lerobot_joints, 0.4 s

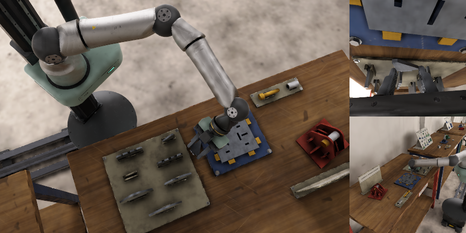R joints -55 82 -75 75 -145 -78 -85, 602 69 40, -15 -64 -75, 97 -23 0, 42. Torso joints 529. Camera 693 -165 1045, -21 27 -94, 77 63 0
{"j1.pos": -54.5, "j2.pos": 81.6, "j3.pos": -74.7, "j4.pos": 75.0, "j5.pos": -144.5, "j6.pos": -77.8, "j7.pos": -85.3, "grip.pos": 38, "t1.pos": 529.4}

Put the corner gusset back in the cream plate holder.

{"j1.pos": -53.4, "j2.pos": 69.0, "j3.pos": -73.8, "j4.pos": 85.3, "j5.pos": -139.2, "j6.pos": -73.6, "j7.pos": -93.2, "grip.pos": 29, "t1.pos": 529.3}
